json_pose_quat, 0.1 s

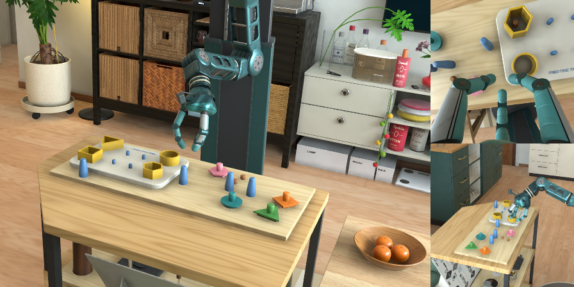R 374 -87 82, 35 -7 -93, -77 -58 -25, 28, tips 0 -22 152, 19 11 152, -19 11 152. Base. Camera 1721 159 647, -92 -12 -38, -16 98 7
{"arm": {"position": [0.374, -0.087, 0.082], "rotation": [0.053, -0.872, 0.453, -0.176], "gripper": 0.028, "thumb": [0.000, -0.022, 0.152], "index": [0.019, 0.011, 0.152], "middle": [-0.019, 0.011, 0.152]}, "base": [0.000, 0.000, 0.000]}

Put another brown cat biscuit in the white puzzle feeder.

{"arm": {"position": [0.382, -0.033, 0.082], "rotation": [0.074, -0.893, 0.417, -0.154], "thumb": [0.000, -0.022, 0.153], "middle": [-0.019, 0.011, 0.153]}}
